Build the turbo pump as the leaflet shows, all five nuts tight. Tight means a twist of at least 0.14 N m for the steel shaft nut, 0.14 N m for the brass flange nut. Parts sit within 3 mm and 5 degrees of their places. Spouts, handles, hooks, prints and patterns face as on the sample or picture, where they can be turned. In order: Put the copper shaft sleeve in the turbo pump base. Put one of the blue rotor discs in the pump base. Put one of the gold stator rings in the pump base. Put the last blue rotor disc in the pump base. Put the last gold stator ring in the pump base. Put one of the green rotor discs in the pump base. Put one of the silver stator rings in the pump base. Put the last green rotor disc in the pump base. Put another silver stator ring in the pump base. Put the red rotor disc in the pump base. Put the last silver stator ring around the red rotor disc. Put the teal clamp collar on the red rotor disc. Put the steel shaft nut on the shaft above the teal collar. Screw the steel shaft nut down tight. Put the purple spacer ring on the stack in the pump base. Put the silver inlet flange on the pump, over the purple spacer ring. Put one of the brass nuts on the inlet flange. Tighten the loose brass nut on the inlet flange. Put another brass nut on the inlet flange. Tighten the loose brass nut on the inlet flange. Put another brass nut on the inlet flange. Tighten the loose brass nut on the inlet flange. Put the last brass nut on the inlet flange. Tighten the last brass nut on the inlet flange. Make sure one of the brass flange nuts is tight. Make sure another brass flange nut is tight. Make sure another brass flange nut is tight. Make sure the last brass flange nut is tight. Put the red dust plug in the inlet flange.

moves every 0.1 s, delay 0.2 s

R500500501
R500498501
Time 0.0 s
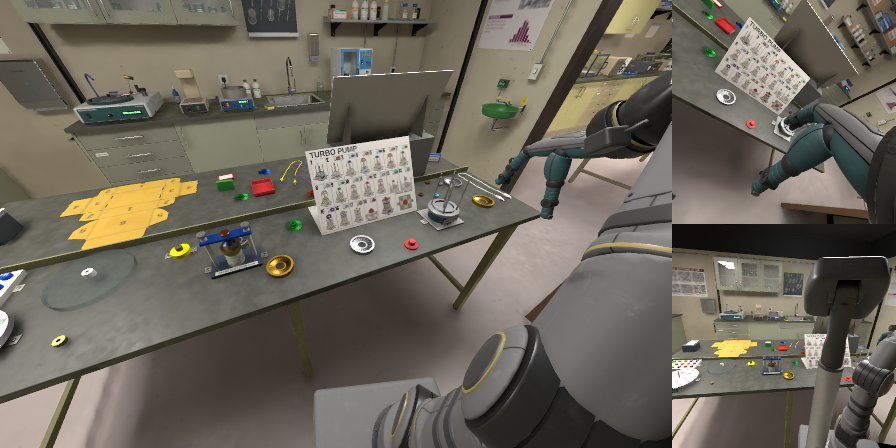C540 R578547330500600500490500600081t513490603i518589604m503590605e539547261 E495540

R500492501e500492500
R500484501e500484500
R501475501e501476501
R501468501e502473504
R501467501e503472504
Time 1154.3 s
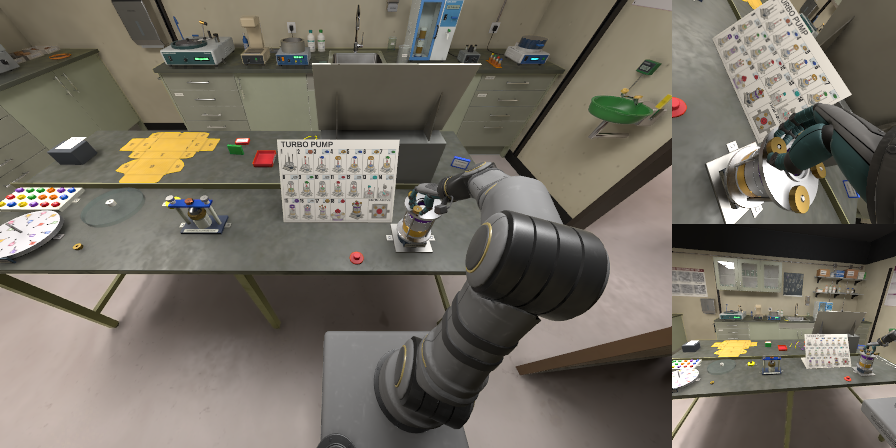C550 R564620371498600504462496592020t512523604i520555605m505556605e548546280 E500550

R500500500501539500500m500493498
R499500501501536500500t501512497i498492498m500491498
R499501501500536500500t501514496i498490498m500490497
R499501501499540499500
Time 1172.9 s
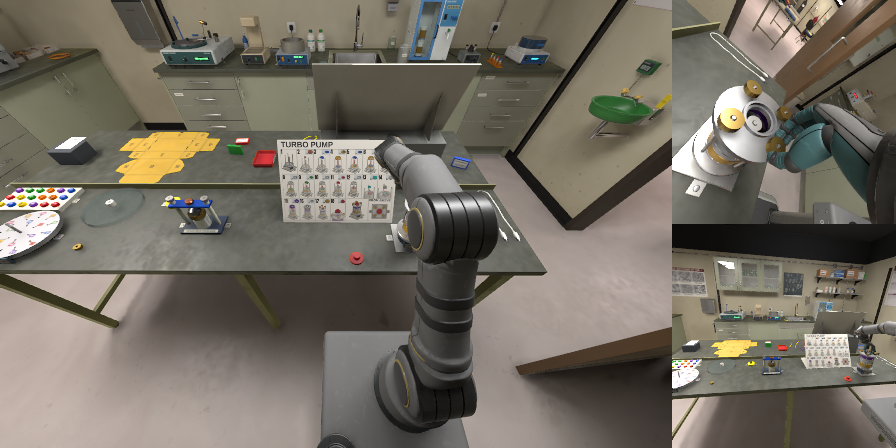C550 R564621371505600499597495478020t513524604i519556605m505556605e538554299 E500550

hold
hold
Ri499492498
R501499499500501500500
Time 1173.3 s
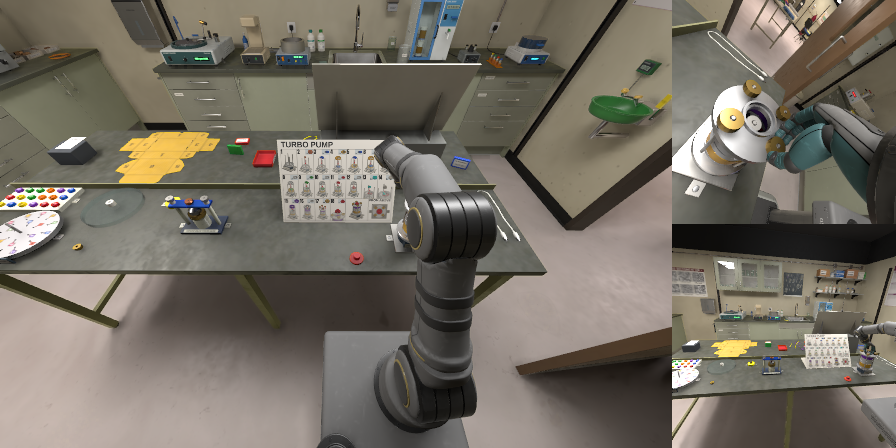C550 R564621371505600499597495477019t513524604i519556605m505556605e538555299 E500550

R501499500500510500500
R501500500500520500500
R501500500500532500500
R500500499500538500500
R500500499500538500500
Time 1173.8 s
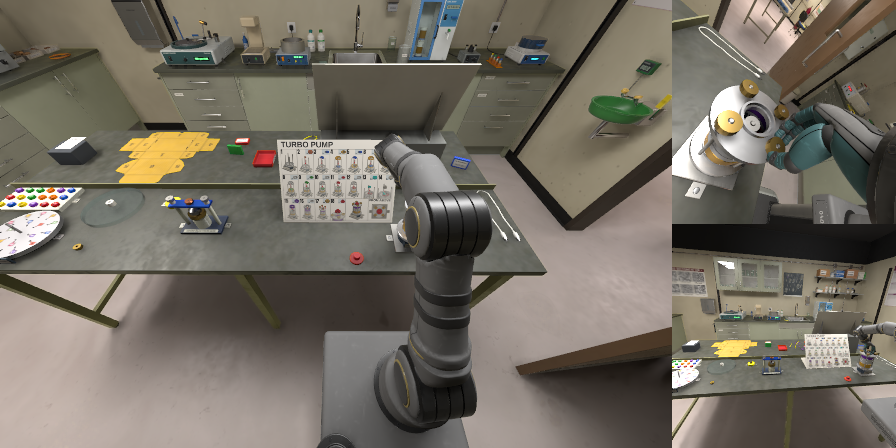C550 R564620371505600498595495468019t513523604i520555605m505556605e538556302 E500550

R500500499500533500500
R500499499500521500500
R500499499500511500500
hold
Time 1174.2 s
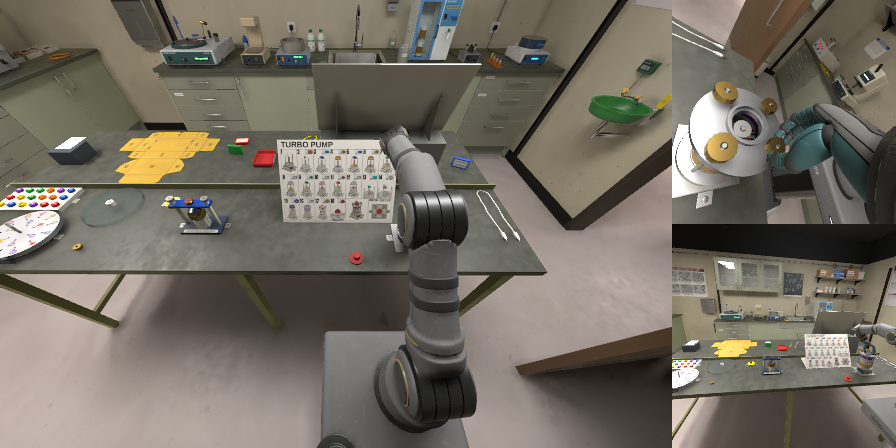C550 R564621371504600497573495432019t513523604i520555605m505556605e539564310 E500550

hold
hold
Rt500511497i499495499m500494498
Rt500503500i500499500m500498500
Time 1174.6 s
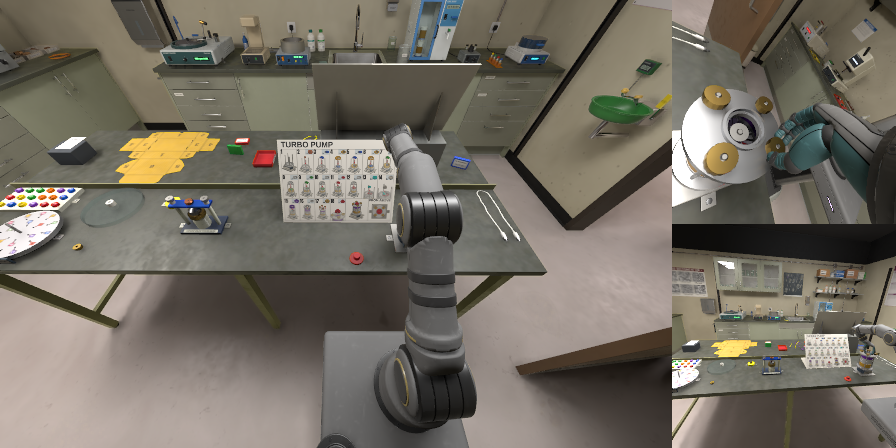C550 R564620371504600496566495425021t513522604i520556605m505556605e539566313 E500550

Rt500499500i500501500m500501500
Rt500499500i500501500m500501500
R500500500t500499500i500502500m500502500
Rt500498500i500503500m500503500
Rt499495500i500505500m500505500
Ri500505500
Ri500503500m500503500
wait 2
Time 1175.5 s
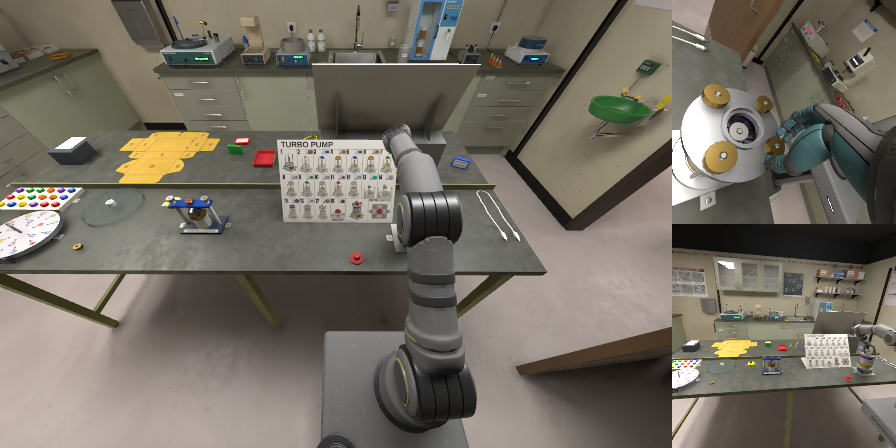C550 R564621371503600496567495426031t513517604i520561605m505561605e539566313 E500550

R501498500500499500500
R501497500500497500500
R500496500500495500500
R500497500500490500500
R500498500500478500500
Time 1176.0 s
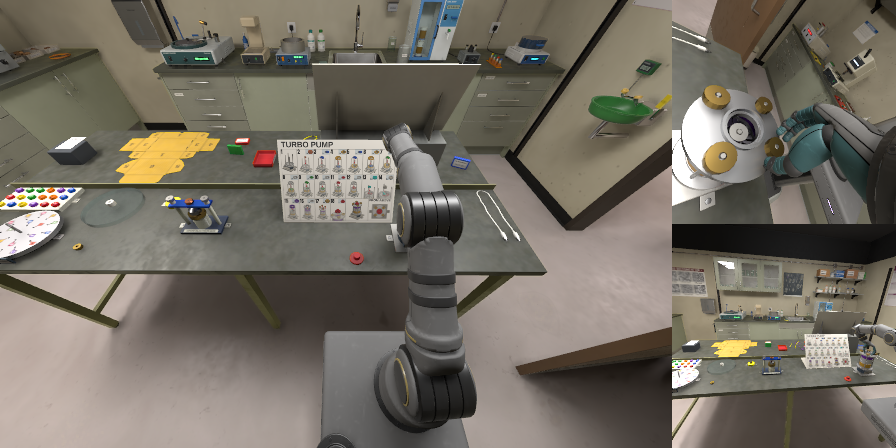C550 R564620371504600496568495427034t513516604i520562605m505562605e539566312 E500550

R501499499500463500500
R501499499500446500500
R501499499500434500500
R500499499500427500500
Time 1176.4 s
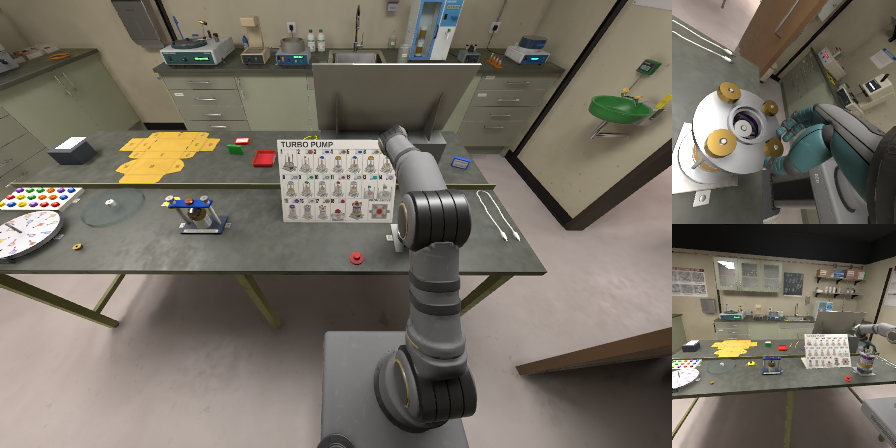C550 R564619371504600497585495448034t513516604i520562605m505562605e538561308 E500550

R500500499500424500500
R500501499500424500500
R500501499500426500500
R500500499500437500500
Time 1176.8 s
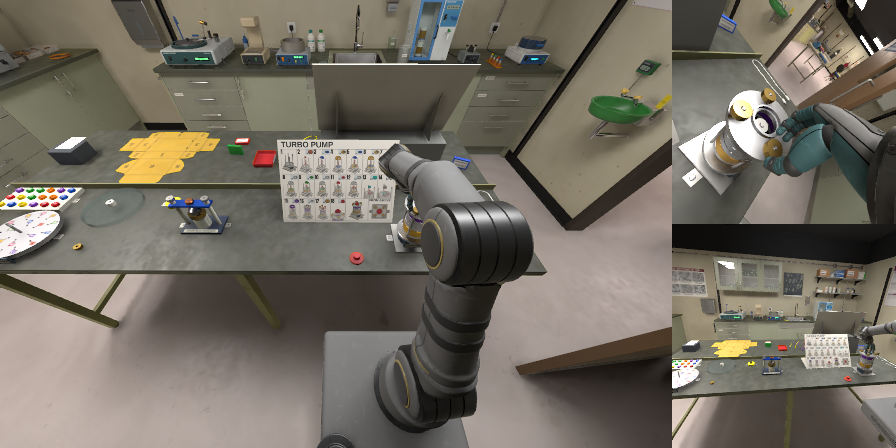C550 R564619371505600501596495527034t513516604i520562605m505562605e540549289 E500550

R501500499500448501500
R501500500500457501500
R502500501500460501500
R502500501501462500500
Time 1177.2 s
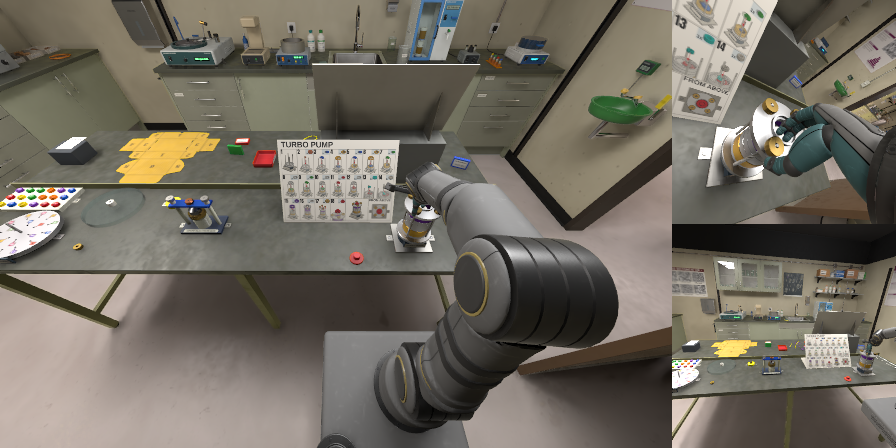C550 R564620371503600503555496583034t513516604i520562605m505562605e543545274 E500550

R502499502501462500500
R502499502501462500500
R501499502501460500500
R500499502501451500500
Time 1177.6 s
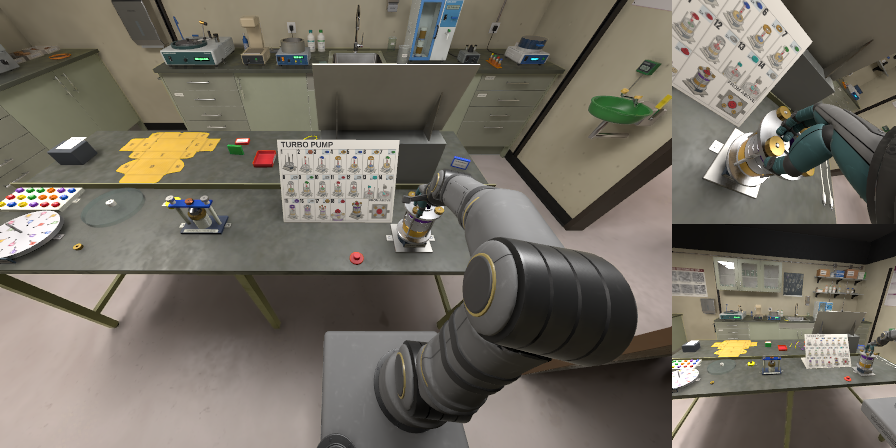C550 R564620371501600504515496599034t513516604i520562605m505562605e544545272 E500550

R499499502501441500500
R500499503501431501500
R500499503501426501500
R501500502501424501500
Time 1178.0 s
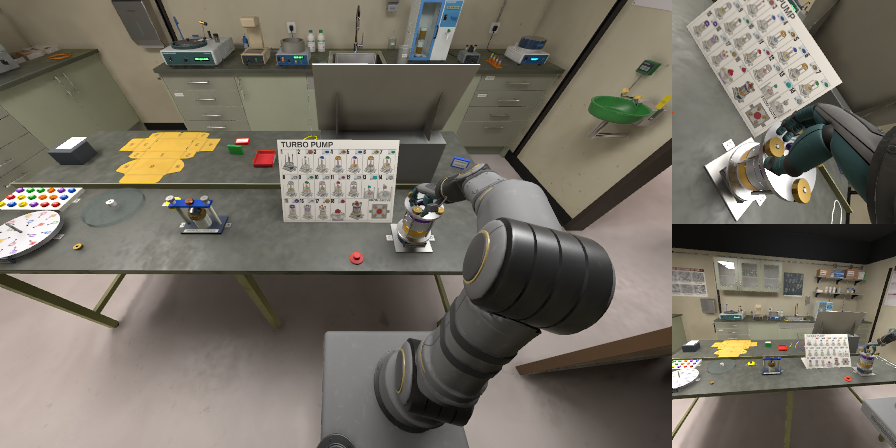C550 R564620371499600503460496592034t513516604i520562605m505562605e547546278 E500550

R500501501501424501500
R500503500500431501500
R500505499499441501500
R500504499499461500500
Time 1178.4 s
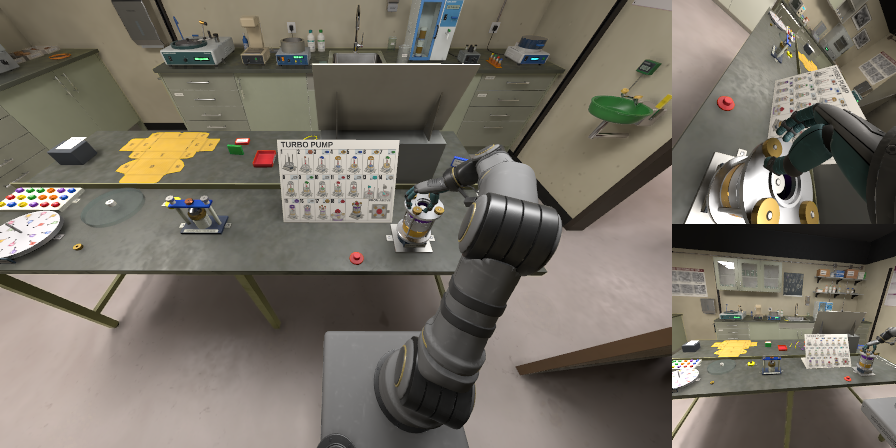C550 R564620371496600502405495530034t513516604i520562605m505562605e555554296 E500550

R500502499500479500500
hold
hold
hold
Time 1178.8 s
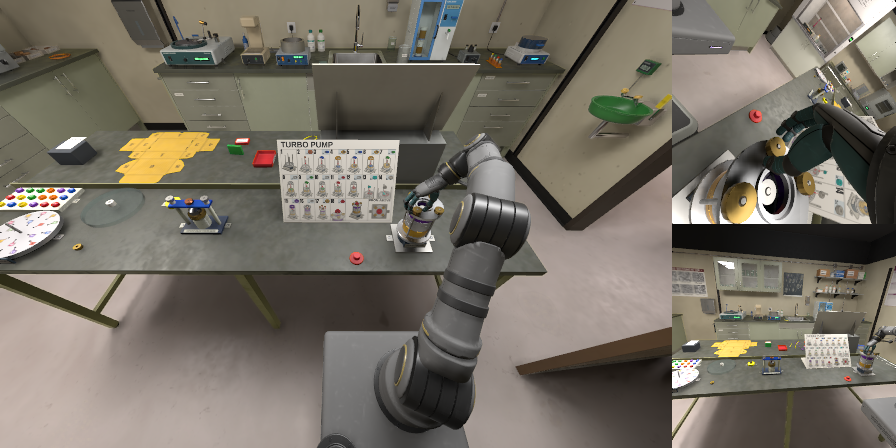C550 R564621371495600499401495486034t514516604i520562605m505562605e560564308 E500550

Rt498503500i500499500m500498500
Rt498505500i500493500m500495500
Rt498505500i500490500
Rt499505500i500496500m500495500
Rt499499500i500496500m500495500
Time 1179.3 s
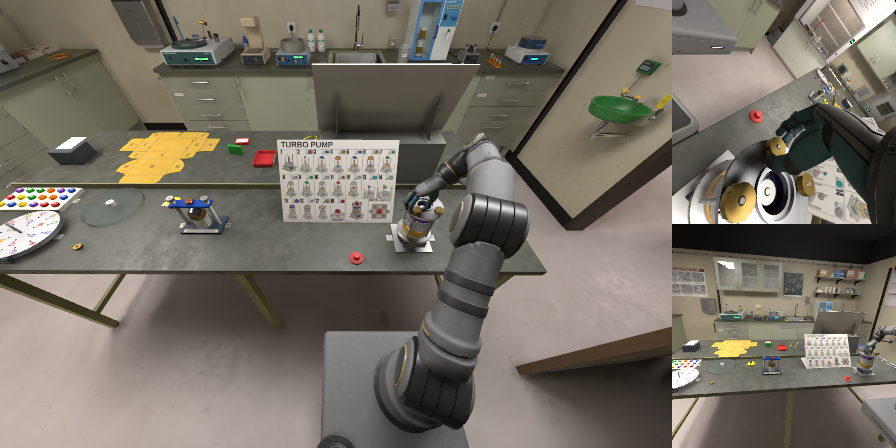C550 R564621371495600500401495485027t514519604i520559605m505559605e560565308 E500550

Rt499501500i500499500m500499500
Rt500511497i499494499m500496498
Rt501523493i498490497m500492496
Rt503531487i498486494m499488494
Rt503529488i498486495
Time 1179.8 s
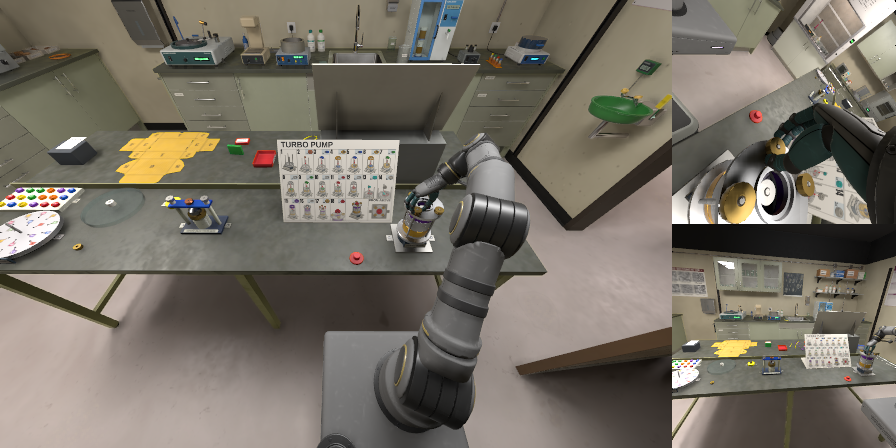C550 R564621371495600500401495485022t513520605i520555605m505555605e560565308 E500550

Rt502529488i498485495m499487495
hold
R499499501500501500500
R499500501500507500500
R500500501500515500500
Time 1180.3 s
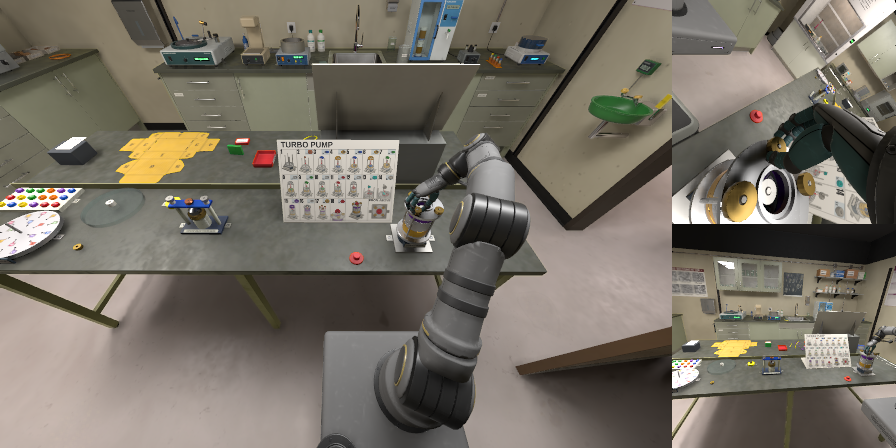C550 R564621371495600500401495485018t514523604i520554605m504554604e560565308 E500550

R500500501500521500500
R500500501500524500500
R500500501500525500500
R500500501500524500500
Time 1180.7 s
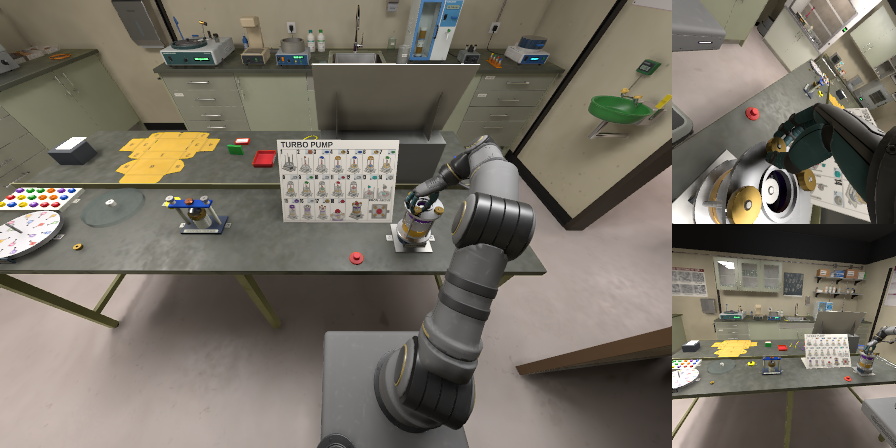C550 R564621371495600500400495498018t514523604i520554605m504554605e559562306 E500550

R500500501500518500500
hold
hold
Rt502527489
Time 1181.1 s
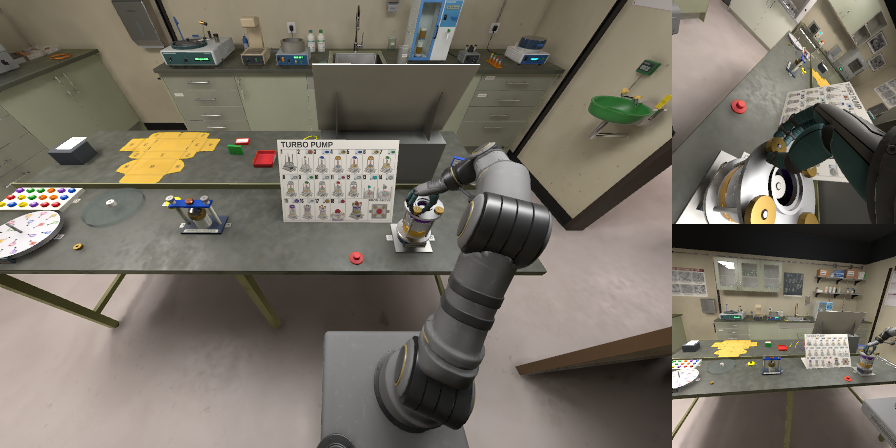C550 R564621371495600501403495524018t513523604i520554605m504554605e557557300 E500550

hold
hold
R500500501500507500500t503526490m500488495
R500500501500514500500
R500500501500520500500i498487495
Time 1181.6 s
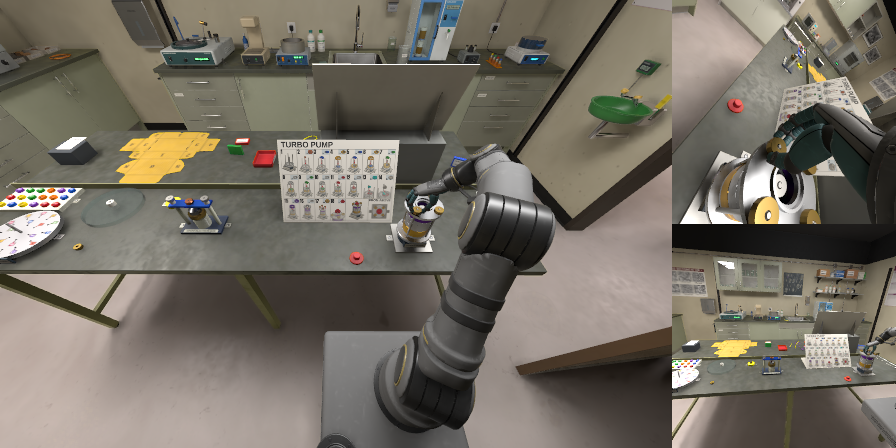C550 R564621371495600501404495527018t513523604i520553605m504554605e557557299 E500550

R500500501500522500500m500489495
R500500502500522500500
R500500501500521500500t504525490
R500500502500516500500
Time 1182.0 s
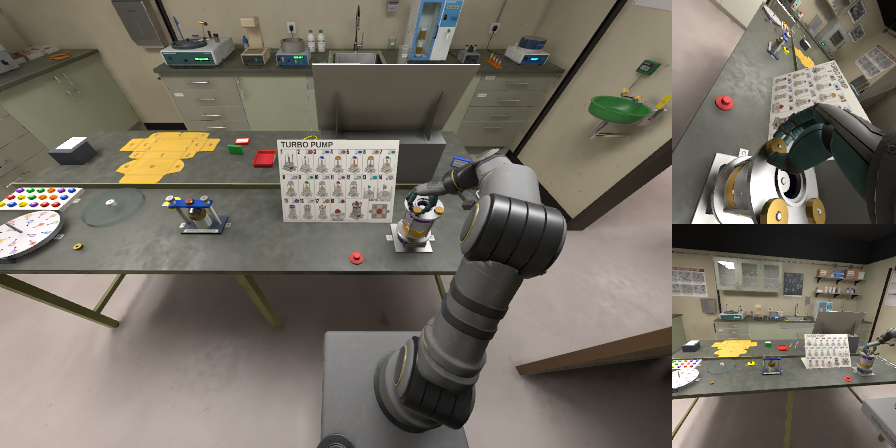C550 R564621371496600502412495547018t511523604i521553605m505555605e555554296 E500550

hold
Rt506527490m500488495
Rt507528489i497487495m500487494
hold
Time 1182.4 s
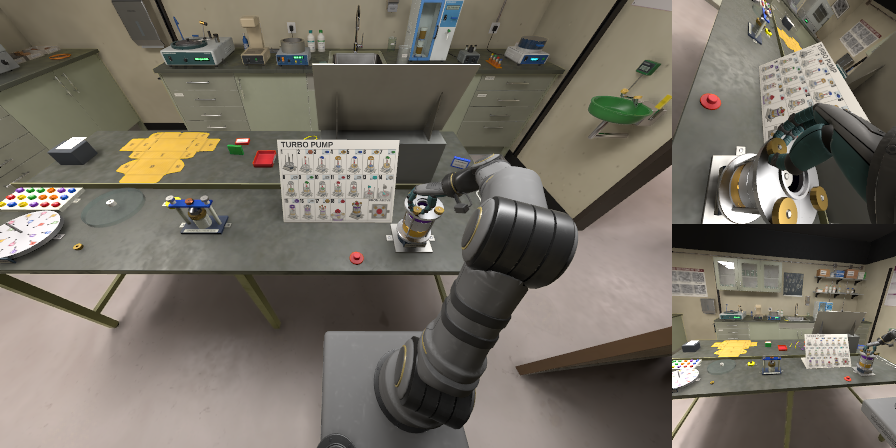C550 R564621371496600503421495561018t510523604i521552605m505555605e553551291 E500550

hold
R501500502500507500500
R501500502500514500500
R501499501500519500500t508528489
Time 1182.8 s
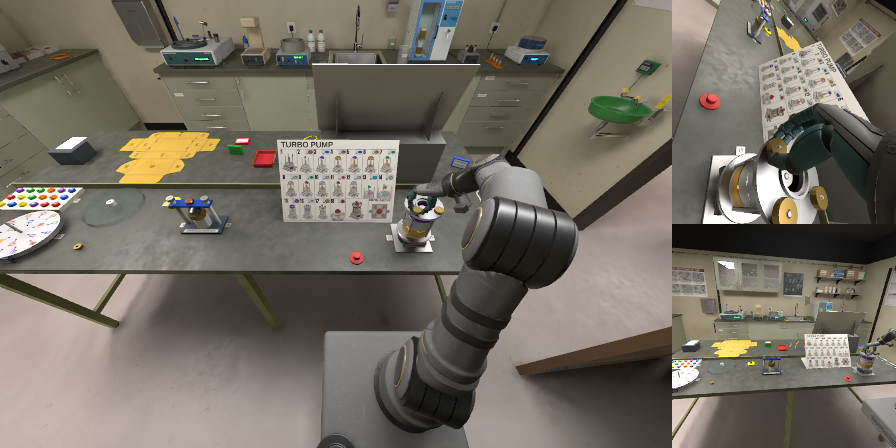C550 R564621371496600503421495561018t511523604i520552605m506555605e553551291 E500550

R501499501501520500500
R501500501500515500500
hold
hold
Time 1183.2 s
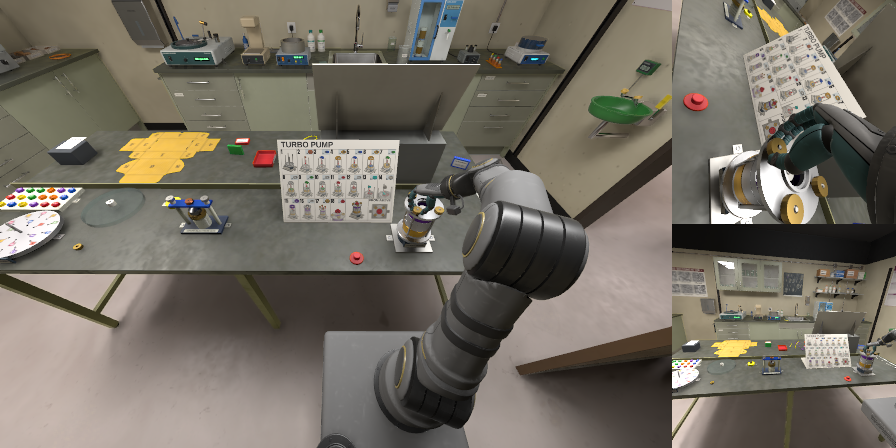C550 R564621371497600504434495575018t511523604i520552605m506555605e551549287 E500550

hold
Rt509528488
hold
R501500502500503500500
R501500502500507500500t510528488
R501499502500511500500
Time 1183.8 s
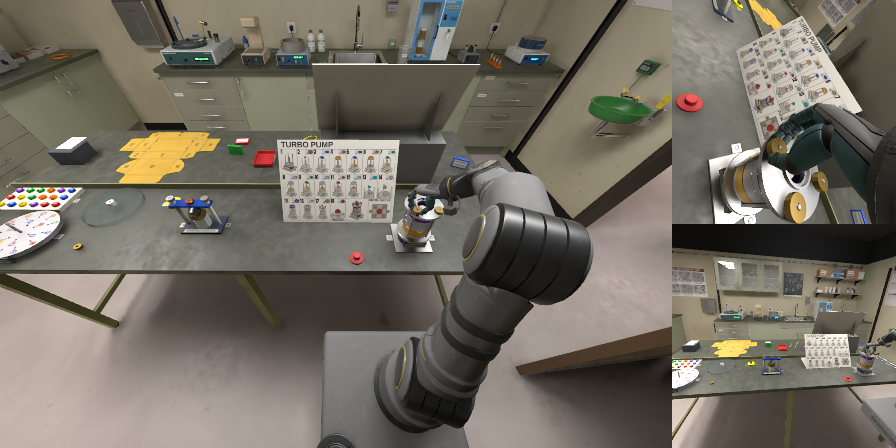C550 R564621371497600504438495578018t511523604i520552605m506555605e550548286 E500550

R501499501500513500500
R501499501500512500500
hold
hold
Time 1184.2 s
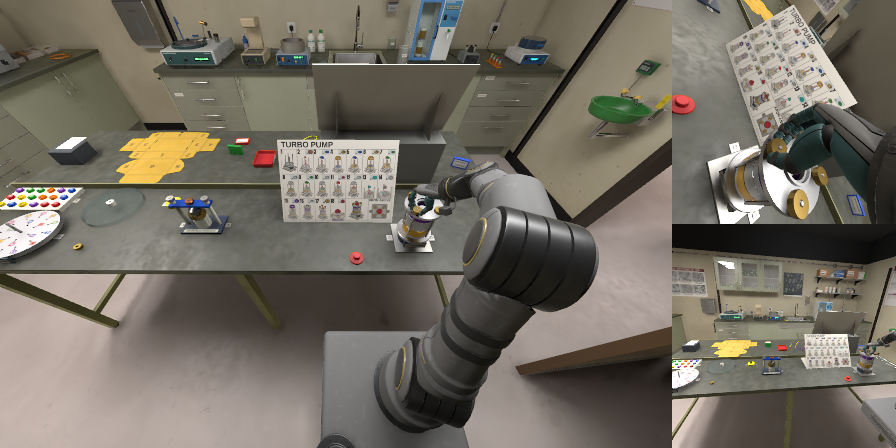C550 R564621371497600504447495585018t512523604i520552605m506555605e549548284 E500550

hold
hold
R502500502500505500500
R502500502500509500500
R502500501500513500500t510528488i498486495m499486494
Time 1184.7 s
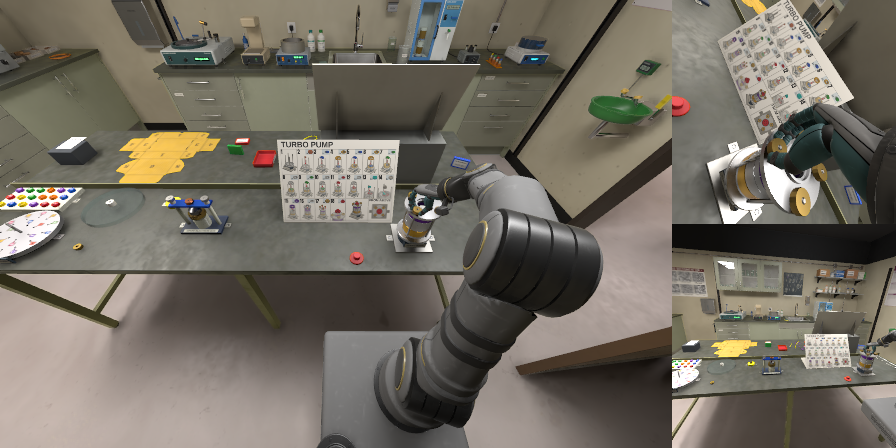C550 R564621371497600504451495587018t512523604i520552605m506555605e549547282 E500550

R502499501500514500500
hold
R501500501500506500500
Rt510526489i496488495m498487494
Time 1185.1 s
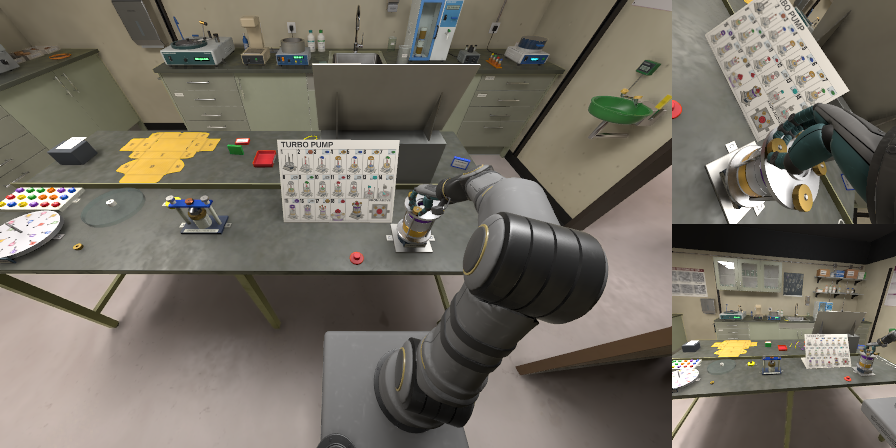C550 R564621371498600504460495592017t512523604i521551605m506555605e548546280 E500550

Rt510525490i496489495
hold
hold
Rt505513496i499494498m500494498
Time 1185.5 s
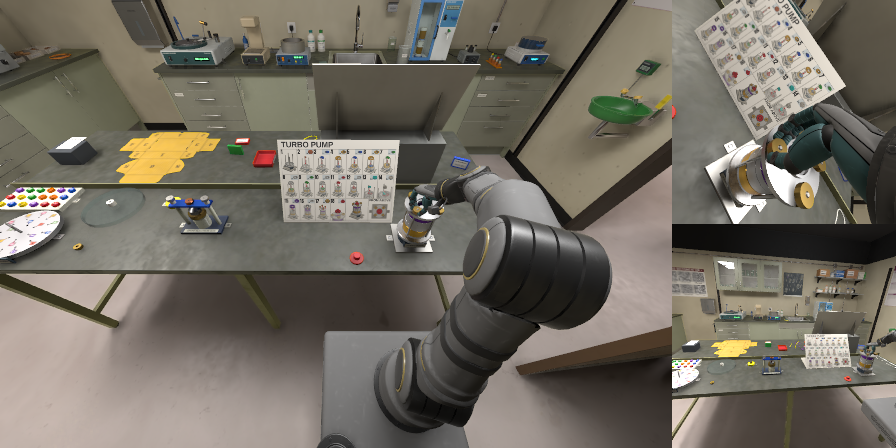C550 R564621371498600504465495593018t513523604i520552605m505555605e547546280 E500550

Rt499500500i501500500m501500500
Rt500499500i500501500m500501500
Rt500499500i500502500m500502500
Rt501499500i500502500m500502500
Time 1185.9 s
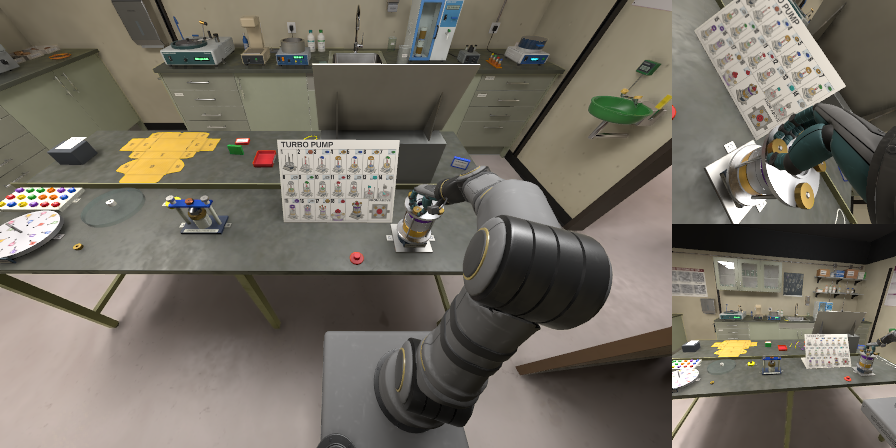C550 R564621371498600504465495593020t512521604i520552605m505556605e547546279 E500550

Rt500498500i500502500m500503500
Rt500493500i500508500m500506500
Rt500495500i500510500m500504500
Rm500503500
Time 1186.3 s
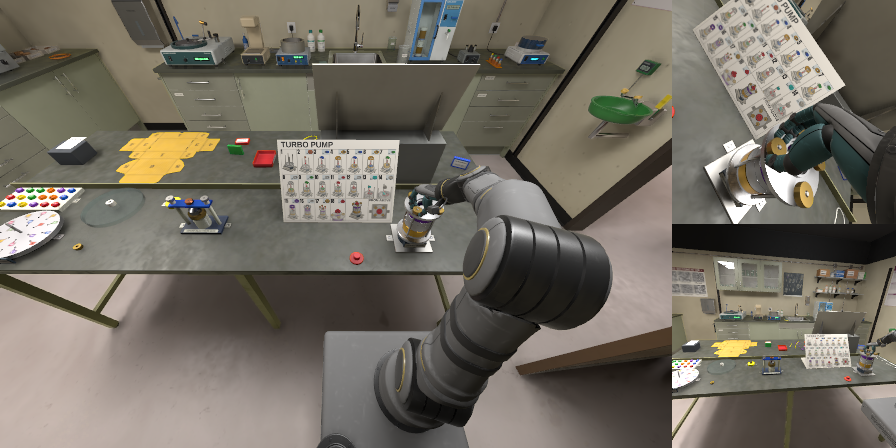C550 R564621371498600505465495594025t513519604i520556605m505559605e547546279 E500550

Ri500503500
Ri500499500
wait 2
Rt500501500
R501495501500501500500
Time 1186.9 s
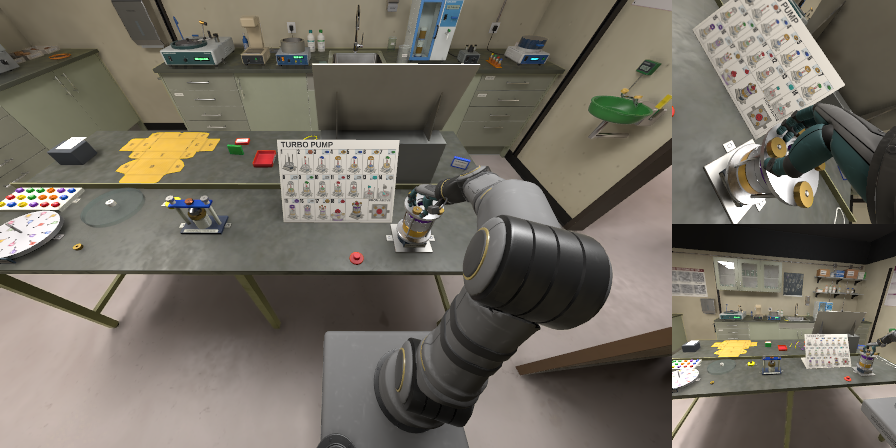C550 R564621371498600505465495594035t513515604i520563605m505563605e547546279 E500550

R502487501
R509483500500509500500
R520486500500522500500
R532493499500535500500
R540497500500544499500
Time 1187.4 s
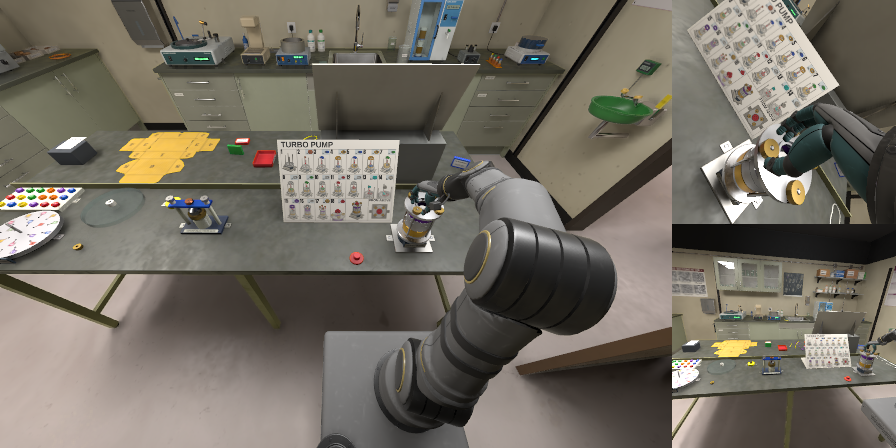C550 R565617371498600505470495595035t513516604i520563605m505563605e547546278 E500550

R538501500501542499500
R530504501501534499500
R519509501501521500500
R510513501500511500500
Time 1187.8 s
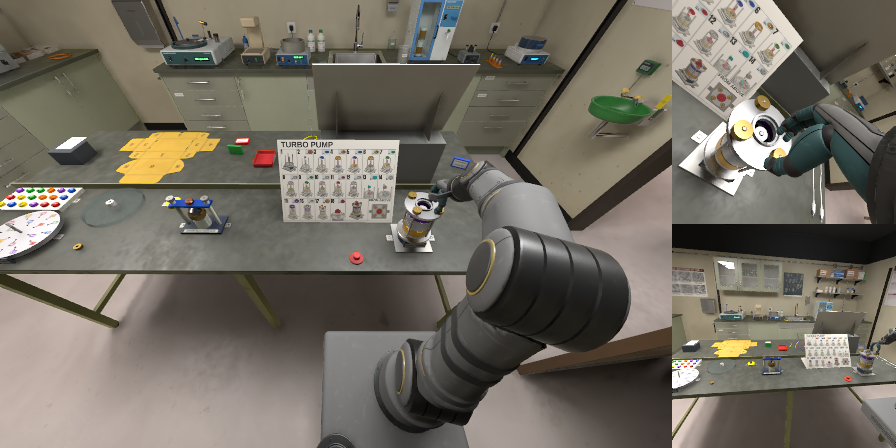C550 R577617371501600505515495599035t513516604i520563605m505563605e546545275 E500550

R504513500
R501509500
hold
hold
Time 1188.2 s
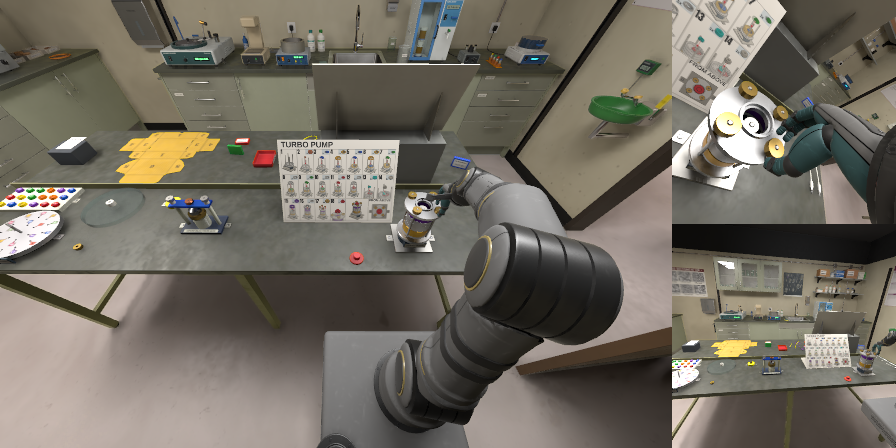C550 R581620371502600505529495596035t513516604i520563605m505563605e546545276 E500550

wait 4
Rt500505500i500495500m500495500
R501500501t500510500i500490500m500490500
Rt500507499i500498500m500497499
Rt500499500i500500501m500499500
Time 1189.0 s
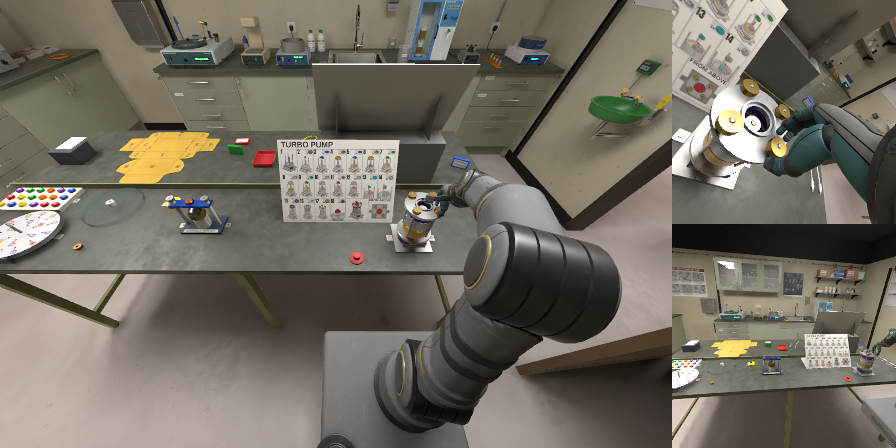C550 R581621371502600505529495596033t513517604i520562605m505562605e546545277 E500550

R501500500t500505499i499497500m500497499
R501500500500501500500t502517495i499490497m500491497
R501500500500508500500t503528490i498485495m500486495
R500500500500515500500t503528488i498486495m499486494
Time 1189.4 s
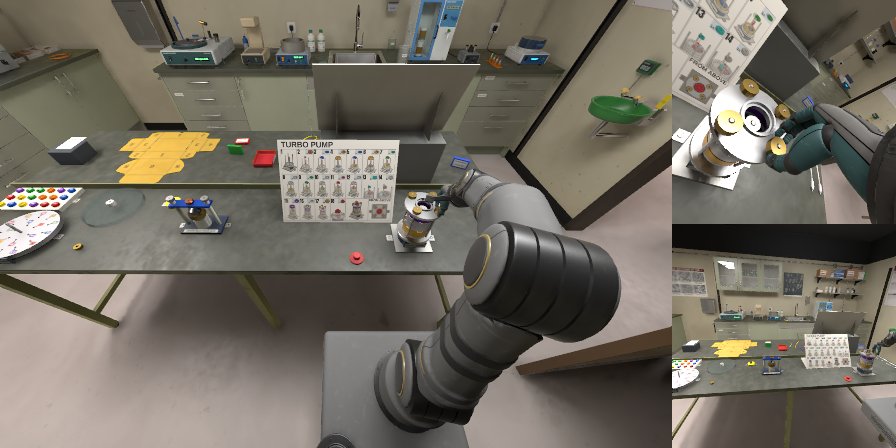C550 R581621371502600505529495596024t513521604i520558606m505557605e546545277 E500550

R500500501500521500500
R500500501500524500500i498486496
R501500501500525500500t505527489i498485495
R501499501500524500500t506524491i498487496m501488496
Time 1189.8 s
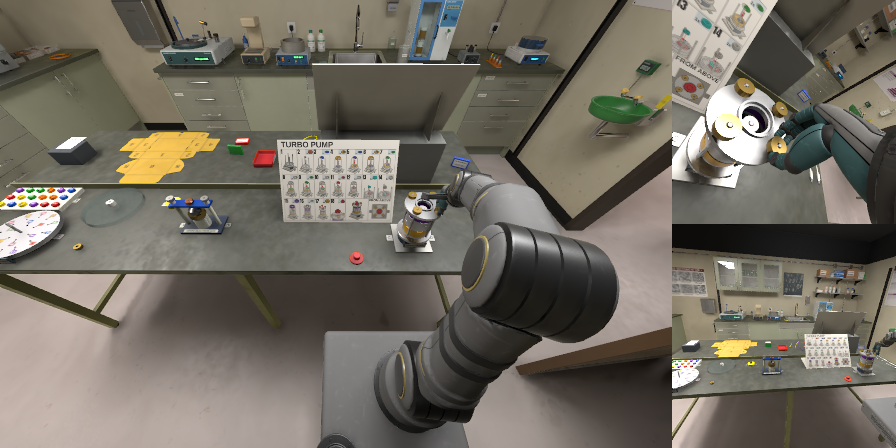C550 R581621371502600504540495591018t511524603i520556605m504555604e545545277 E500550

R502499501500517500500t508526489i498486495m501487495
hold
Rt510527489m499486494
Rt511527489
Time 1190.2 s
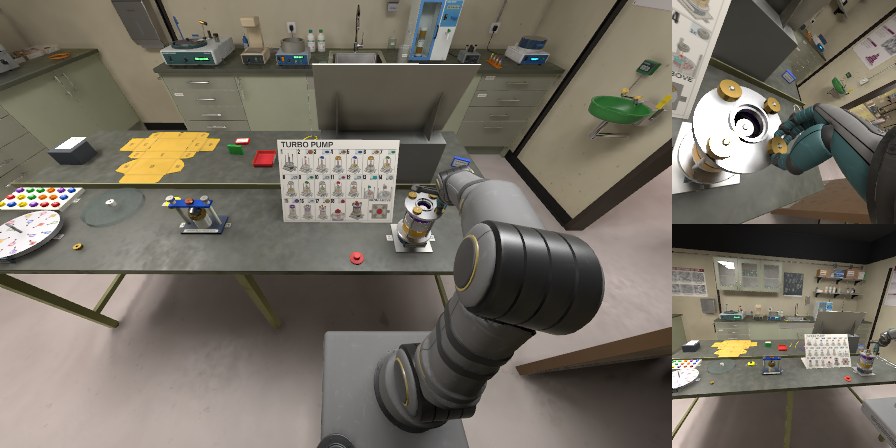C550 R581621371503600503562495578017t508525603i521554605m506555605e544546278 E500550

R501500500500501500500
hold
Rt512527489
hold
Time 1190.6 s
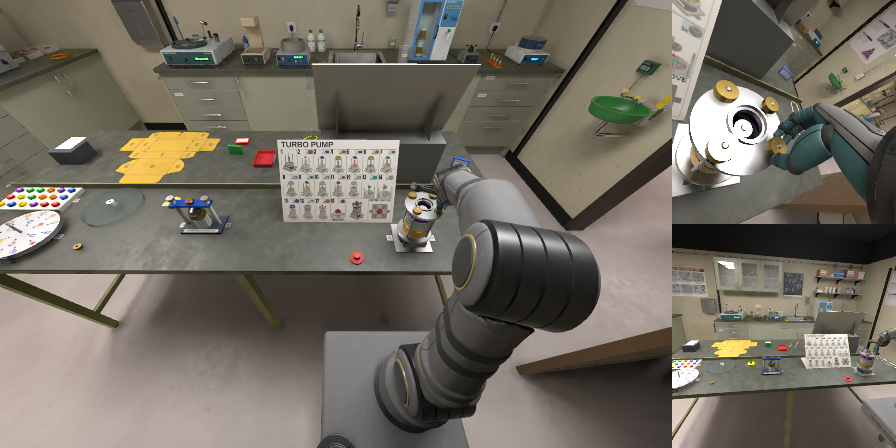C550 R581621371504600503564495576017t508525603i521554605m506555605e544546278 E500550

Rt513527488m499486494
R501499501500503500500
R501499501500507500500
R501499501500511500500
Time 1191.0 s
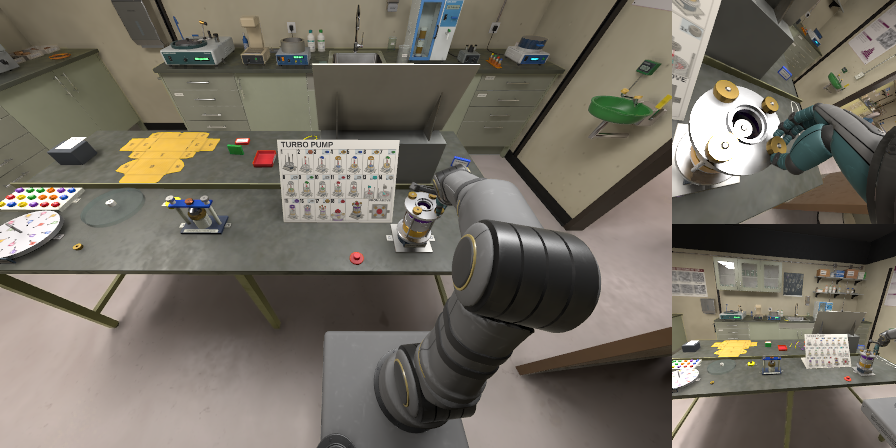C550 R581621371504600503565495576017t509525603i521554605m506555605e544546278 E500550

R501500501500513500500
R501499501500512500500t513528488
hold
hold
